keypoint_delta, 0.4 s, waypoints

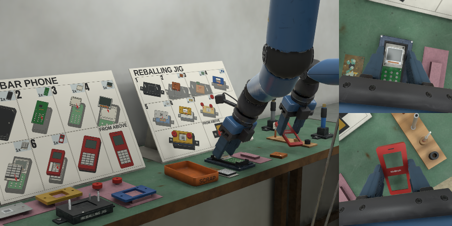R 376 340 1528, -16 87 47, 95 0 32, 47. L 156 372 1382, -36 85 39, 73 0 68, 44. Base. Camera 406, 0 18 98, 100 0 0

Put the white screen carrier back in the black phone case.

R500500500511500504489500497 L500498500505500504494500494 B500500500
